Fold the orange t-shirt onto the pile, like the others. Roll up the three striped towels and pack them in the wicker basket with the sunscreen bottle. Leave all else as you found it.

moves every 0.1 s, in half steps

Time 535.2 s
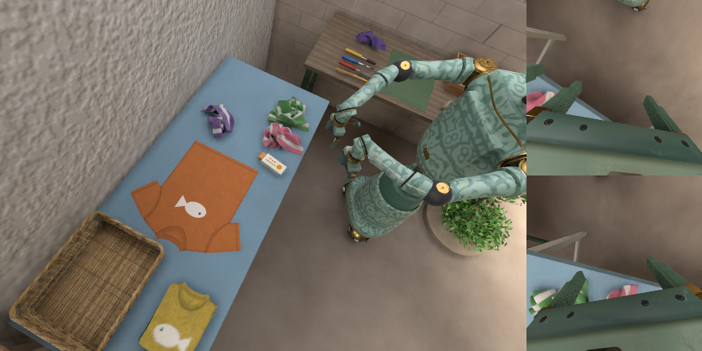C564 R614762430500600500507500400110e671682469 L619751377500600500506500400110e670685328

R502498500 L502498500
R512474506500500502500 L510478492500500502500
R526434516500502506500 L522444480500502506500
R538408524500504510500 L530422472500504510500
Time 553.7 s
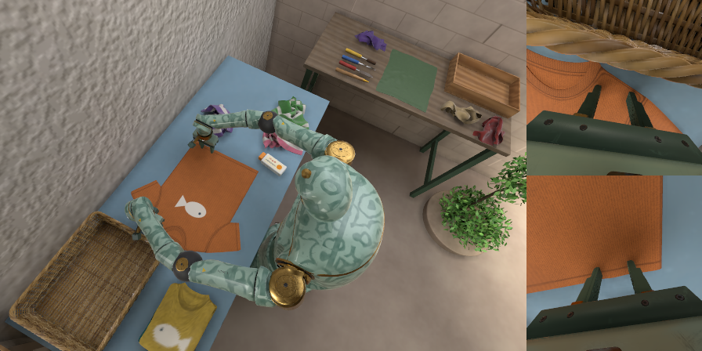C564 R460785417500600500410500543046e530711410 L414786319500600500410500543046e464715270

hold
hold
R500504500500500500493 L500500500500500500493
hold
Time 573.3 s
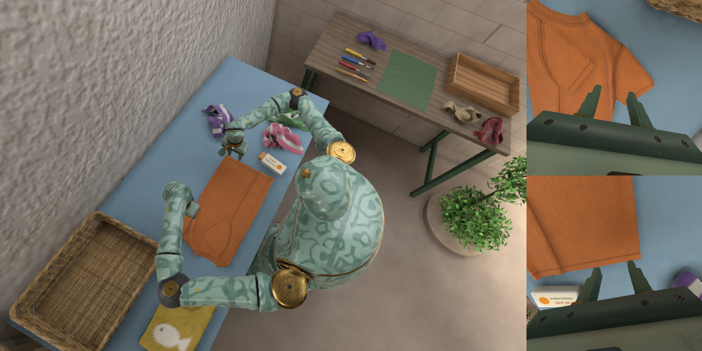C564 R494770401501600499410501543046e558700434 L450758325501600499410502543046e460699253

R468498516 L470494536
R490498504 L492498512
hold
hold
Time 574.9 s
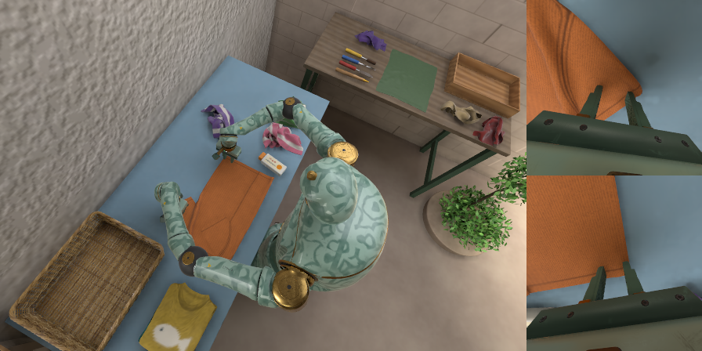C564 R488786404499600500410499543031e551709429 L435786336500600500410500543042e467717275

hold
hold
L502508496500500500500
hold
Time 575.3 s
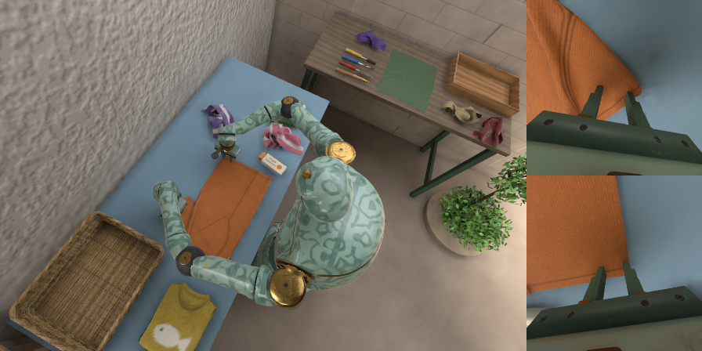C564 R486785405500600500410500543031e551708429 L434786337500600500410500543040e466717274

hold
R502510502 L502510498
R502512502 L502512498
hold
hold
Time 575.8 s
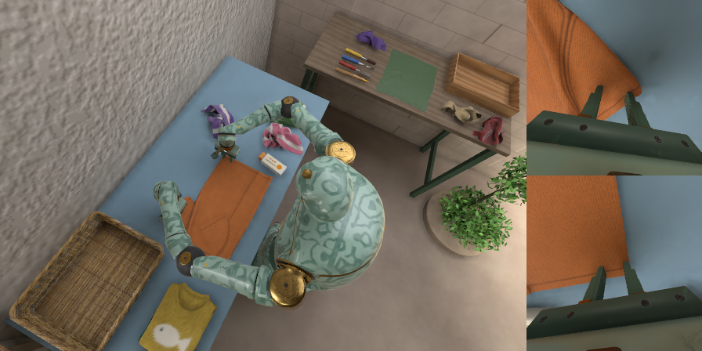C564 R486785405500600500410500543031e551708429 L434786337500600500410500543040e466717274

R504512500500500500494 L504512498500500498493
R506512500500500500490 L506512496500500498490
R506512498 L506512496
R506514498500500498497 L506512496498500500493
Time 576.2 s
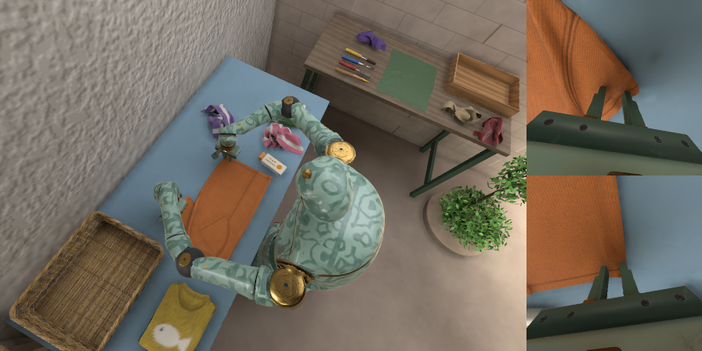C564 R487785405499600500410499543020e552708429 L435786337500600501410500543023e466717273

R508512498
R508512498500500498494 L506512496498500498496
R508514498
R508514498498500500497 L506512496500500500494
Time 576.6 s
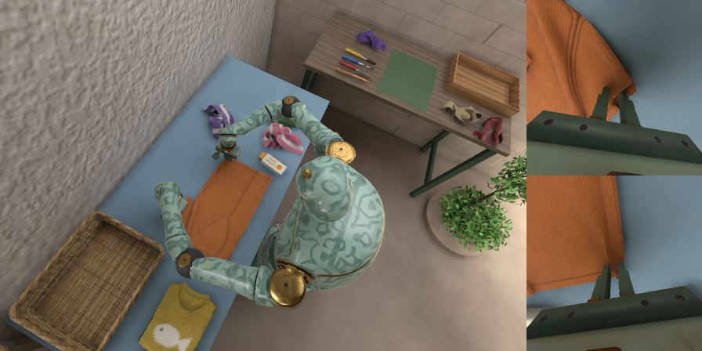C564 R487785404499600500410499543012e552708429 L435786336500600500409500543014e465717273

L508512494
R508514498500500498497 L508512494498500498496
R510514498
R508514498500500498497 L506512496498500498497
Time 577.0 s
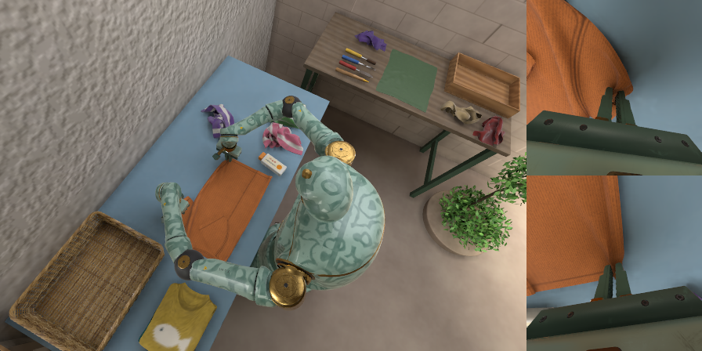C564 R488785404499600500410499543007e553708430 L436786336500600500409500542009e465717271

R510514498 L508512496
R510514498 L508512496
R510514498 L508512496
R510514498 L508512494
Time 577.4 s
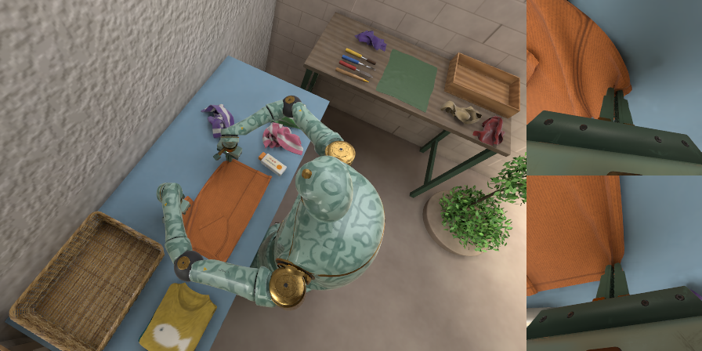C564 R489785404499600501410498543003e553708430 L437786335500600500409500542004e465717270

R510514498498502498490
hold
hold
hold
R506506500500500500500 L504498496500500500500
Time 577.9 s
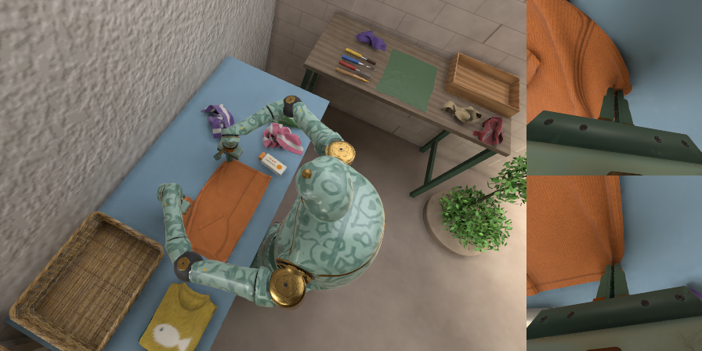C564 R489785404498600500410498544003e554708430 L438786335500600500409500543004e465717270

R506500500502498502500 L506482496
R506494500502498504500 L506468496500502502500
R504488498502500504500 L508464496
R504486498502500504500 L512468496500500502500
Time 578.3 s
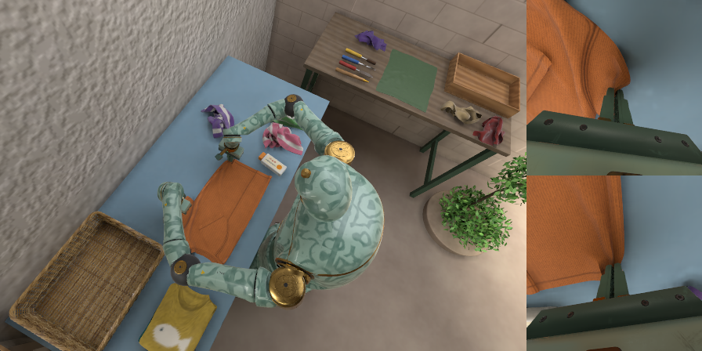C564 R490784404496600501410496543003e555707431 L439780334499600501410498543004e463714267

R504486498504500506500 L514472494502500502500
R504488498504500506500 L514474492502500502500
R506490496502500506500 L516474492
R508492496502500506500 L518476490500500502500
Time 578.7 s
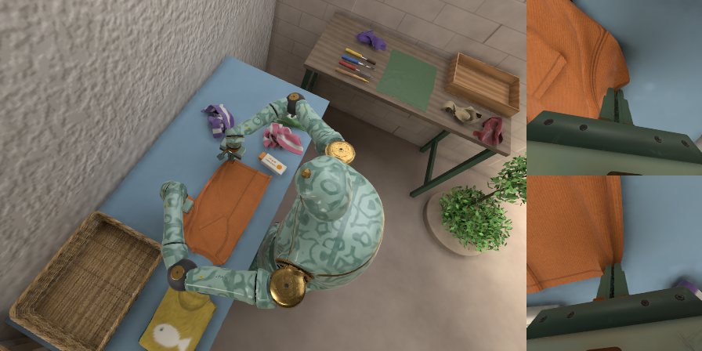C564 R491781403492600504410491543003e558706433 L442774333497600502410496543004e462711263

R508492498502500504500 L522478488500500502500
R508490496502500504500 L524478488500500502500
R508490496502500506500 L524480488502500502500
R508492496504500506500 L526482488
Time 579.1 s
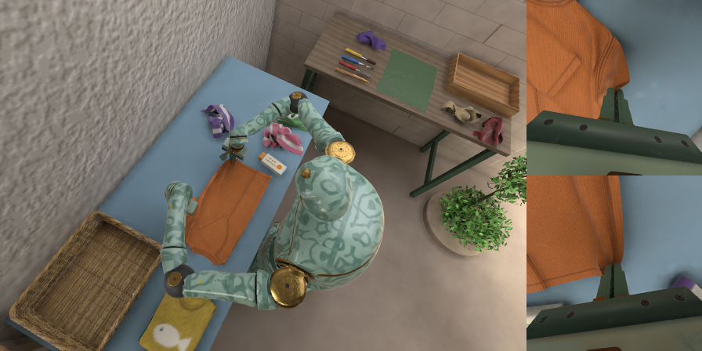C564 R492780403487599505411486543003e560705434 L447769330495600503410494543004e461708258

R510494496504500506500 L528484486500500502500
R510494496502500506500 L528486486500500502500
R510494496502500504500 L528486486500500502500
R510496494502500504500 L530490486500500502500
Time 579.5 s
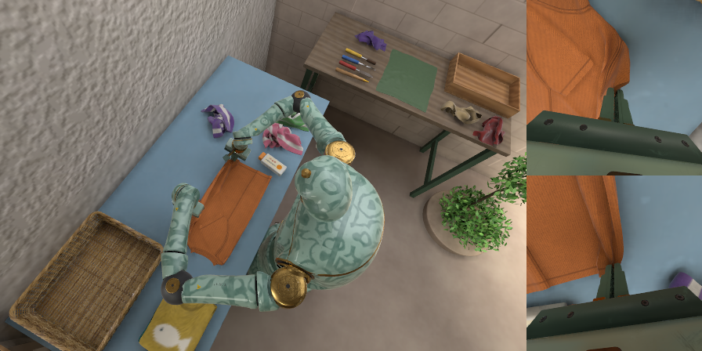C564 R494778402483598508411482542003e563705435 L453766328493600503410492543004e460706254

R510498494502500506500 L532494484502500502500
R510498496504500506500 L532494484
R512496494504500506500 L532494484500500502500
R510498494502500506500 L532498484500500502500
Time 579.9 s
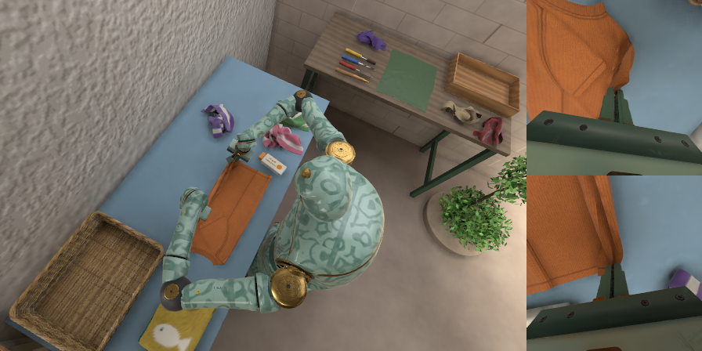C564 R496777401479597510412477542003e565705436 L460765324491599505410490543004e460704250

R510500496502500506500 L532500484500500502500
R510500494502500506500 L532502484500500502500
R510500494502502506500 L532504484502500502500
R510502496504500504500 L530508486
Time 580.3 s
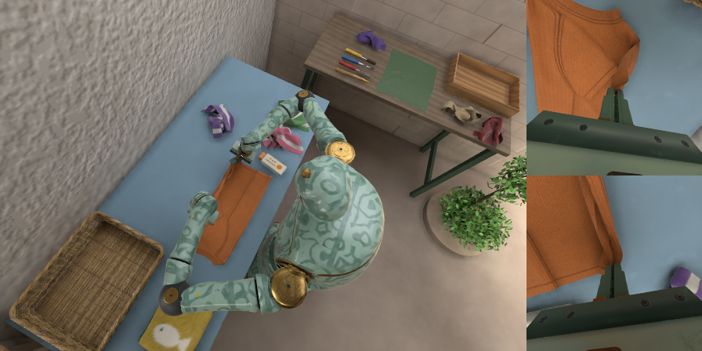C564 R498778399475596511414472542003e568705436 L467765321489599506410488543004e460704247

R510502496504500504500 L528510486500500502500
R510502496502500506500 L530510486500500502500
R510504494502500506500 L530512486500500502500
R508504496502500506500 L528514488500500502500
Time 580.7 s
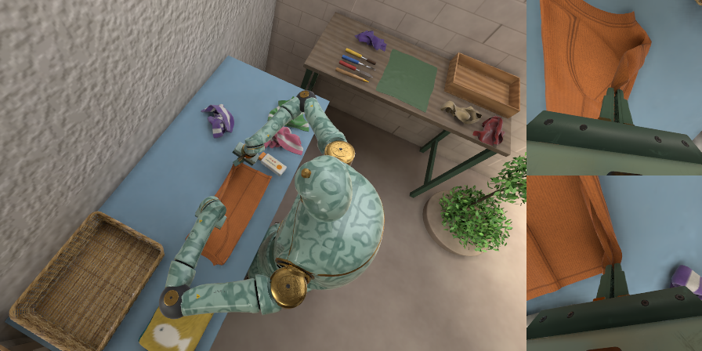C564 R500778399472595513414469541003e569706437 L473767318488599506410486542004e461705246

R508504496502500506500 L524516488502500502500
R508506496504500506500 L522518488502500502500
R508506496504500506500 L522520488
R506506496502500506500 L520520490500500502500
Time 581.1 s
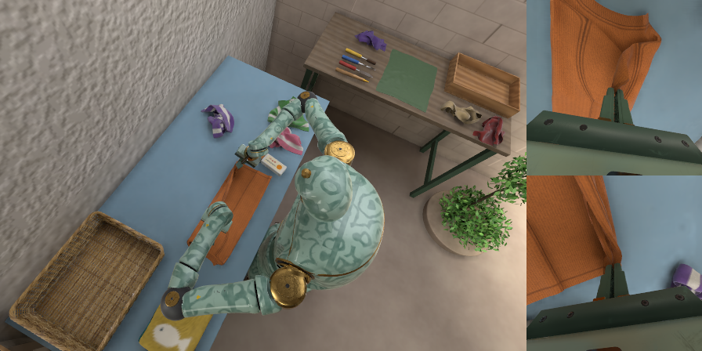C564 R502780398467593516416463540003e571707437 L478772315486599507411484542004e461708245

R506508498502500506500 L518522492500500504500
R506508498504500506500 L516524492
R504506498504500506500 L514524494502500502500
R502508496502500506500e488480500 L512524494502500502500
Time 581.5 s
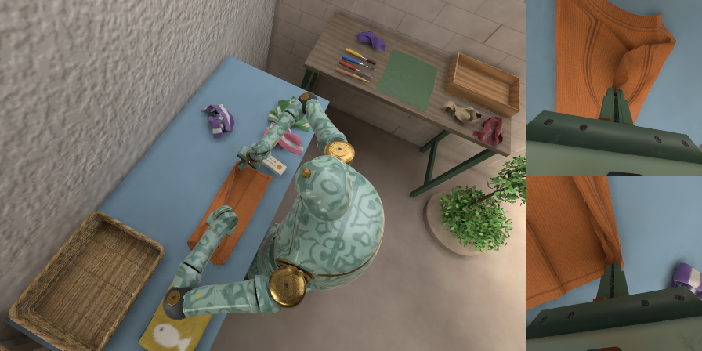C564 R503781397463591517418459539003e572709437 L482777314484598507411482542004e462712245

R502510494502500506500e468452498 L508524496502500502500
R498510488500498506500e440422490 L506526498502500502500
R502508498502500504500e426402480 L506524496502500504500
R506502510e452430482 L502514498
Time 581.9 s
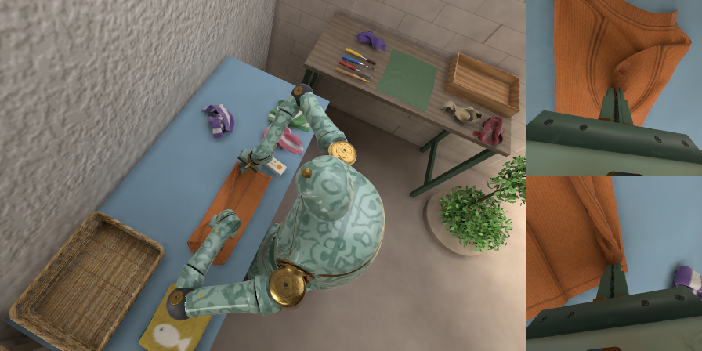C564 R503784396458589518420454538003e560693435 L483783313482598509411480542004e464716244

R506500510e484472492 L502504500
hold
hold
hold
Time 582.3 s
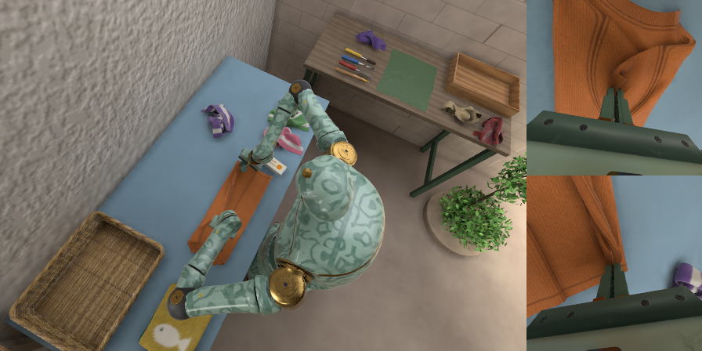C564 R503784397459589519420455538003e559690434 L484783313481598509412479542004e464717244

R502500500
hold
hold
hold
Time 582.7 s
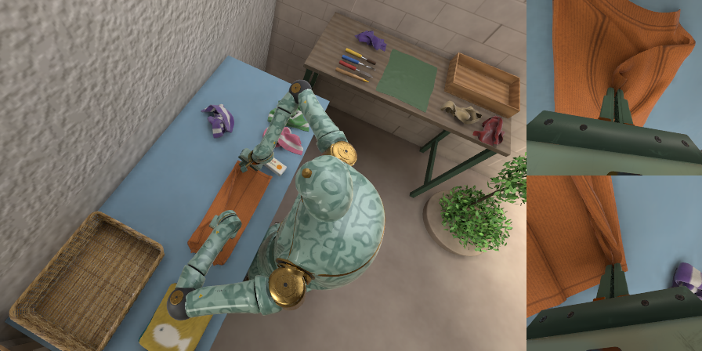C564 R503784397459589519420455538003e559690434 L484783313481598509412479542004e464717244

R502500500500502498510 L502498498500500500505
R504498498498502496500e506508502 L504498496500500500512
R504496498498500496500e512508506 L506498496
R506498498498500496500e510508504 L508496496
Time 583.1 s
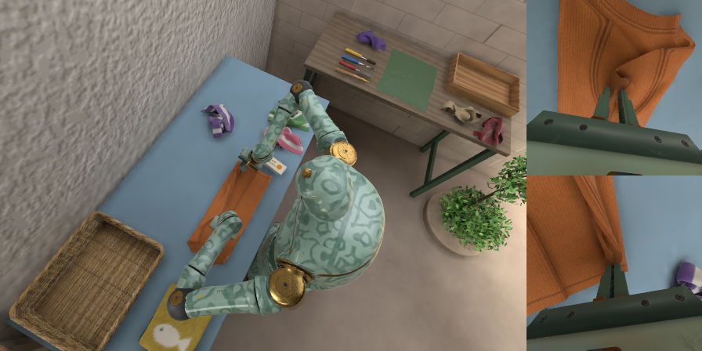C564 R504783397461590518419457539003e560691434 L484783312481598509412479542016e464717244

R510498494496500490500e508504504 L514496494498500496500
R516496492492500482500e514506506 L518496492496500492500
R520494490490500480500e514506506 L520494490496500492500
R520496490490500480500e504496502 L522494490496500492500
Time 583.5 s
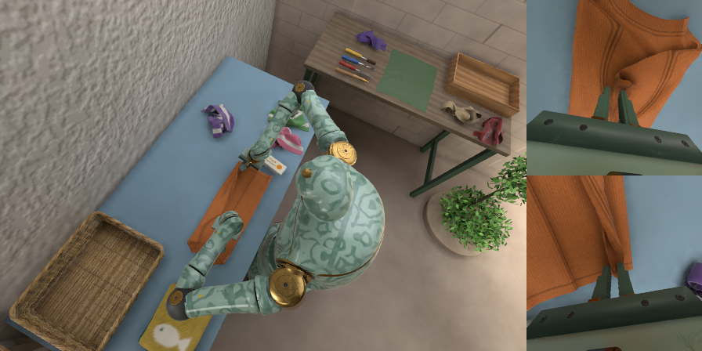C564 R508783395473596513414470542013e562692435 L488782311486599506411485542016e464716244

R518496490490500480500e500494500 L522496490496500492500
R516490490490500480507e500490500 L518490492496500492505
R502474496490506482500e492478496 L510474502496494492500
R484456502492512486507e490472494 L500458512496488492510
